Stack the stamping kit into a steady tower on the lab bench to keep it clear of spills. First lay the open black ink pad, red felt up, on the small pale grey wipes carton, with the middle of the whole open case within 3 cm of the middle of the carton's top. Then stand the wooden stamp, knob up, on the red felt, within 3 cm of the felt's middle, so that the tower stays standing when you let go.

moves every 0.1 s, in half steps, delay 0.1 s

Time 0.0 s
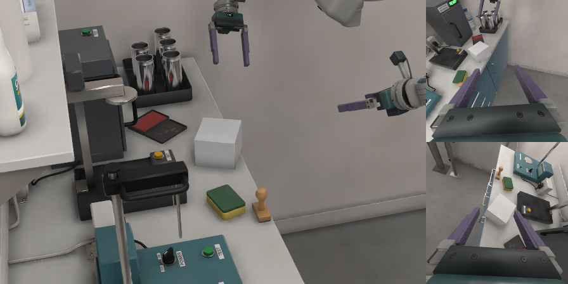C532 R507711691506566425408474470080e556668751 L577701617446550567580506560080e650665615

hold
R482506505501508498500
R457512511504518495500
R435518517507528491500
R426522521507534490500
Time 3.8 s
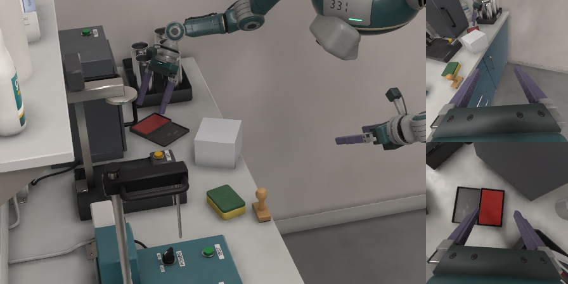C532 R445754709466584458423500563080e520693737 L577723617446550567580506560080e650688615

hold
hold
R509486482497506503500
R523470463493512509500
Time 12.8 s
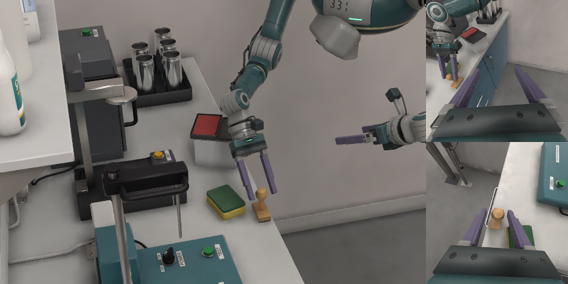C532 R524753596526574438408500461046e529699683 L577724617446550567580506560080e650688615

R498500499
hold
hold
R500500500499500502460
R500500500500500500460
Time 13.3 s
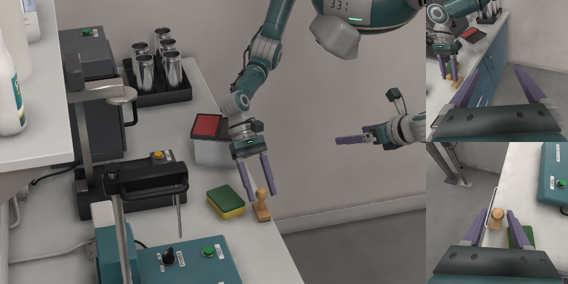C532 R523753596526574438408500461046e529699683 L577724617446550567580506560080e650688615

R502500501500500500460
R500500500
R500500500500500500462
R500500500
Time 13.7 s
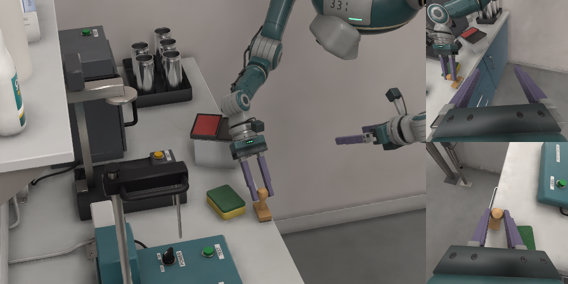C532 R524753596526574438408500461029e529699683 L577724617446550567580506560080e650688615

R500496500
R499472502500502500500
R495444505500506500500
R489420518500510500500e489510530
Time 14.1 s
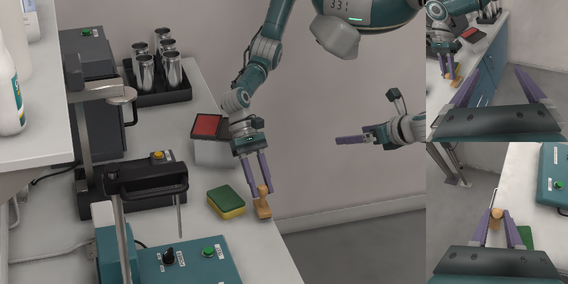C532 R523750596525574438408500462028e529699684 L577724617446550567580506560080e650688615

R483410531500512500500
R473414551500514500500
R465424567501514498500
R458440582501514498500
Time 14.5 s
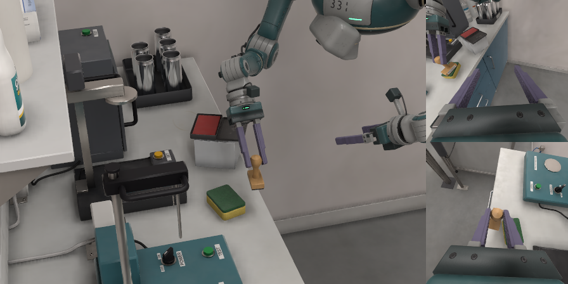C532 R519732604519574436404499471028e527701691 L577724617446550567580506560080e650688615

R454452589500516500500
R453466595500516500500
R450476598501514498500
R449486600501514498500
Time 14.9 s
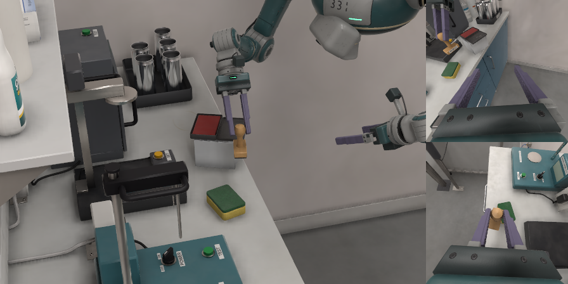C532 R509722623511574434402499482028e524703705 L577724617446550567580506560080e650688615

R448490602500514500500
R448498602502516501500
R447502599502516501500
R448508597500514500500
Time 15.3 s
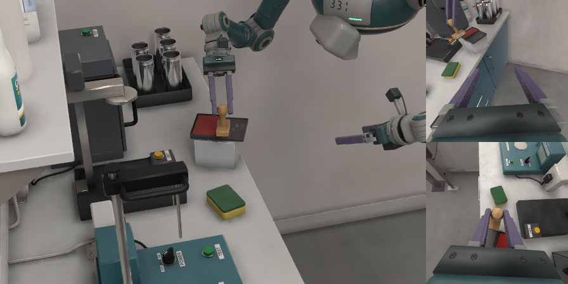C532 R499721644504574433400500493028e525702721 L577724617446550567580506560080e650688615

R452512590500514500500
R460514576501512498500
R471514558500508500500
R483510532500504500500
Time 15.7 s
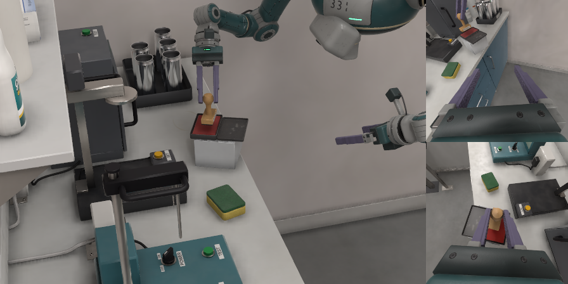C532 R490723661499574433400500501028e530700733 L577724617446550567580506560080e650688615

R492506512
R498502501
hold
R500502500
R502512499
